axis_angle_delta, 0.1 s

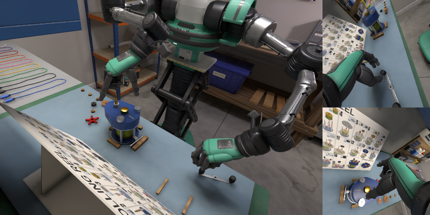R 554 38 232, 2 -2 -100, 86 -51 2, 67, tips 15 -8 124, 18 104 125, 6 44 83, -10 40 66, -21 39 59. L 487 350 83, 0 -3 -100, -35 94 -3, 31, tips 15 -24 124, 24 -70 126, 6 -70 125, -10 -40 66, -22 -39 59. Base. Camera 857 358 525, -70 -38 -60, -56 82 12

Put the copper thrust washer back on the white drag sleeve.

right gripper: 7.1; thumb: 0.0 -0.4 -0.1; index: -0.2 0.2 -0.1; middle: 0.0 -0.1 -0.7; ring: 0.0 0.0 0.0; little: 0.0 0.0 0.0
left position: 0.0 0.0 0.0; gripper: 3.1; thumb: 0.0 0.0 0.0; index: 0.0 0.0 0.0; middle: 0.0 0.0 0.0; ring: 0.0 0.0 0.0; little: 0.0 0.0 0.0
base: 0.0 0.0 0.0
